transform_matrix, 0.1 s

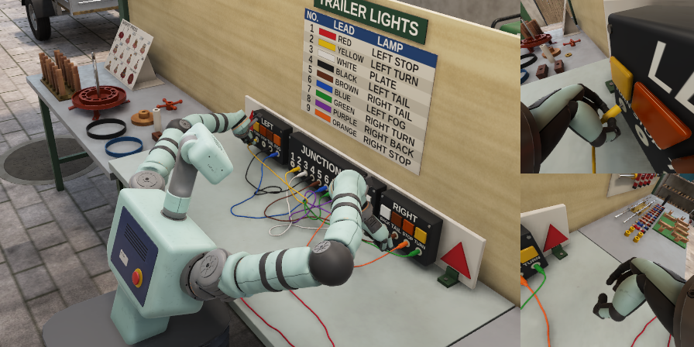R 549 -307 992, 33 30 -89, 17 -95 -26, 11, tips 14 23 90, 14 56 91, 5 36 62. L 727 588 845, 55 -14 -83, 1 -98 17, 3, tips 16 -26 91, 16 -47 90, 6 -38 52. Base. Camera -382 -1189 1918, 47 73 -50, 84 -54 0
right matrix: 0.928 0.174 0.330 0.549 0.071 -0.951 0.301 -0.307 0.366 -0.256 -0.895 0.992; gripper: 0.011; thumb: 0.014 0.023 0.090; index: 0.014 0.056 0.091; middle: 0.005 0.036 0.062
left matrix: 0.838 0.009 0.546 0.727 0.102 -0.985 -0.140 0.588 0.537 0.173 -0.826 0.845; gripper: 0.003; thumb: 0.016 -0.026 0.091; index: 0.016 -0.047 0.090; middle: 0.006 -0.038 0.052
base: 0.000 0.000 0.000

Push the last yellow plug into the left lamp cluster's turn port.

right matrix: 0.928 0.173 0.329 0.550 0.070 -0.951 0.302 -0.307 0.365 -0.257 -0.895 0.991; thumb: 0.014 0.022 0.090; middle: 0.005 0.037 0.062
left matrix: 0.837 0.008 0.547 0.728 0.101 -0.985 -0.141 0.591 0.537 0.173 -0.825 0.847; gripper: 0.000; thumb: 0.016 -0.035 0.088; index: 0.017 -0.042 0.087
